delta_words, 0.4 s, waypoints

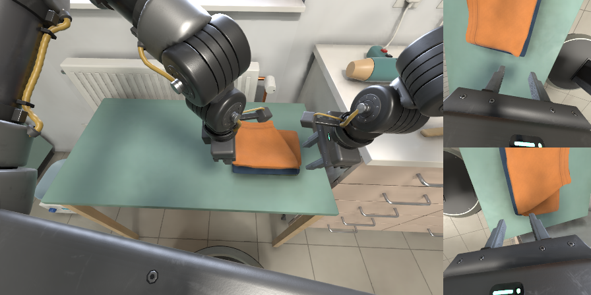R 225 404 267, -15 96 24, 2 -24 97, 50. L 17 404 283, 13 97 23, -1 23 -97, 50. Base. Camera 562, 0 81 58, 100 0 0

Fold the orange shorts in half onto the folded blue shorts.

R right 9 up 23 near 1 tipnear 5 L left 44 up 20 away 9 tipnear 5 B500500500
